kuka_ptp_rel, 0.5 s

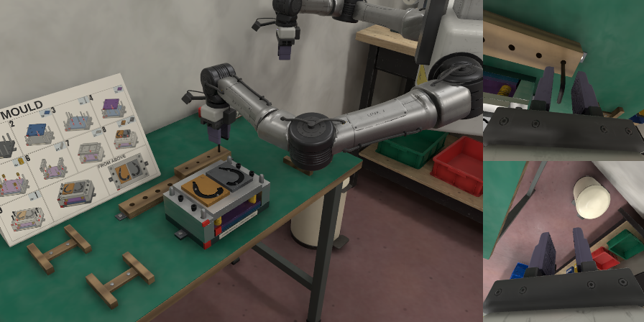R joints 85 44 -75 103 90 -102 43, 523 -212 187, 0 1 -100, 27 -96 -1, 28. L joints 75 33 -69 77 74 -98 16, 631 229 99, 2 -1 -100, -40 -92 0, 28. Torso joints 267. Base. Camera 312 1279 754, 19 -80 -56, -97 -24 1

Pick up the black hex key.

L: PTP_REL {A1 -1.67, A2 -0.15, A3 -0.30, A4 -0.59, A5 -0.89, A6 1.70, A7 -0.66}
L: GRIP(17.9)
